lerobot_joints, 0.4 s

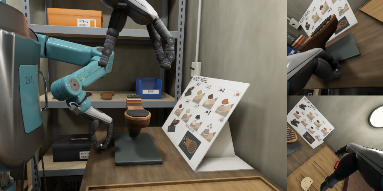R joints 68 72 -26 135 -101 102 -128, 387 -310 318, 0 0 -100, 100 0 0, 96, tips 15 -12 123, 21 106 124, 4 106 125. L joints 87 -2 -114 115 49 -103 143, 337 -13 42, 0 0 -100, -94 -35 0, 9, tips 14 -32 124, 24 -55 126, 6 -58 125. Torso joints 344. Base. Camera 308 -702 314, 24 96 -15, 97 -24 2
{"right_j1.pos": 68.0, "right_j2.pos": 71.7, "right_j3.pos": -26.1, "right_j4.pos": 135.1, "right_j5.pos": -101.5, "right_j6.pos": 101.9, "right_j7.pos": -128.1, "right_grip.pos": 100, "right_thumb_x.pos": 15.0, "right_thumb_y.pos": -12.0, "right_thumb_z.pos": 123.1, "right_index_x.pos": 21.2, "right_index_y.pos": 105.6, "right_index_z.pos": 124.3, "right_middle_x.pos": 4.0, "right_middle_y.pos": 106.3, "right_middle_z.pos": 125.3, "left_j1.pos": 86.9, "left_j2.pos": -2.3, "left_j3.pos": -113.7, "left_j4.pos": 115.1, "left_j5.pos": 49.3, "left_j6.pos": -103.2, "left_j7.pos": 143.1, "left_grip.pos": 9, "left_thumb_x.pos": 14.0, "left_thumb_y.pos": -32.3, "left_thumb_z.pos": 123.9, "left_index_x.pos": 23.5, "left_index_y.pos": -54.5, "left_index_z.pos": 125.6, "left_middle_x.pos": 6.2, "left_middle_y.pos": -58.2, "left_middle_z.pos": 125.5, "t1.pos": 343.9, "forward.pos": 0.0, "left.pos": 0.0, "turn_left.pos": 0.0}

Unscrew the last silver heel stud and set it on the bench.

{"right_j1.pos": 68.1, "right_j2.pos": 71.7, "right_j3.pos": -26.1, "right_j4.pos": 135.1, "right_j5.pos": -101.5, "right_j6.pos": 102.0, "right_j7.pos": -128.1, "right_grip.pos": 100, "right_thumb_x.pos": 15.0, "right_thumb_y.pos": -12.0, "right_thumb_z.pos": 123.1, "right_index_x.pos": 21.2, "right_index_y.pos": 105.6, "right_index_z.pos": 124.3, "right_middle_x.pos": 4.0, "right_middle_y.pos": 106.3, "right_middle_z.pos": 125.3, "left_j1.pos": 83.4, "left_j2.pos": -1.3, "left_j3.pos": -115.7, "left_j4.pos": 113.8, "left_j5.pos": 43.9, "left_j6.pos": -101.3, "left_j7.pos": 140.9, "left_grip.pos": 0, "left_thumb_x.pos": 15.0, "left_thumb_y.pos": -35.3, "left_thumb_z.pos": 123.9, "left_index_x.pos": 23.5, "left_index_y.pos": -53.0, "left_index_z.pos": 125.0, "left_middle_x.pos": 6.1, "left_middle_y.pos": -54.3, "left_middle_z.pos": 124.0, "t1.pos": 343.5, "forward.pos": 0.0, "left.pos": 0.0, "turn_left.pos": 0.0}
